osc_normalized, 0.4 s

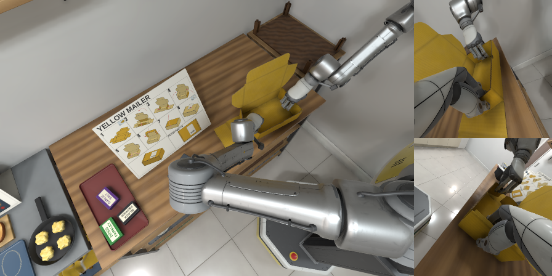R 514 -149 25, 10 -4 -99, 7 100 -4, 4, tips 18 45 133, 25 66 134, 6 65 134, -11 64 130. L 513 102 49, 8 -3 -100, -29 95 -5, 0, tips 17 -41 134, 25 -54 136, 5 -54 134, -12 -53 132. Base. Camera 258 496 916, 37 -22 -90, -59 -80 -5

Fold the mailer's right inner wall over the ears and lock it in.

[-0.003, -0.001, 0.004, 0.000, 0.000, 0.000, 1.00, 0.000, 0.000, 0.000, 0.000, 0.000, 0.000, 0.000, 0.000, 0.000, 0.000, 0.000, 0.000, -0.010, -0.005, 0.007, 0.000, 0.000, 0.000, 1.00, 0.000, 0.000, 0.000, 0.000, 0.000, 0.000, 0.000, 0.000, 0.000, 0.000, 0.000, 0.000, 0.000, 0.000, 0.000]
